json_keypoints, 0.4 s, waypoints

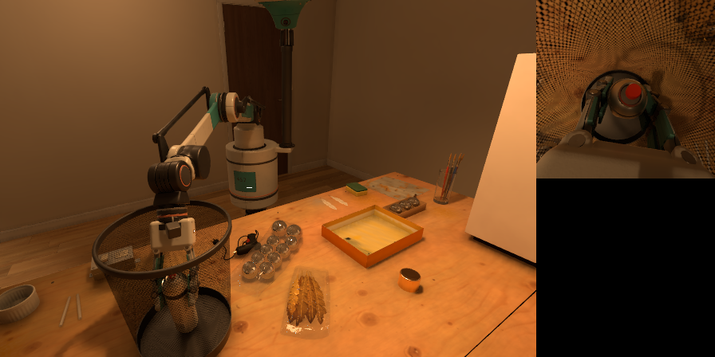R 1016 184 142, 43 19 -88, 41 -91 0, 52. Camera 1367 499 578, -89 -26 -38, -27 96 -3
{"arm": {"points": [964.1, 161.0, 248.1, 1001.4, 216.9, 142.4, 1030.6, 151.2, 142.4]}}

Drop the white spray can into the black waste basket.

{"arm": {"points": [963.9, 160.8, 248.8, 995.8, 228.6, 143.0, 1035.6, 139.0, 143.0]}}
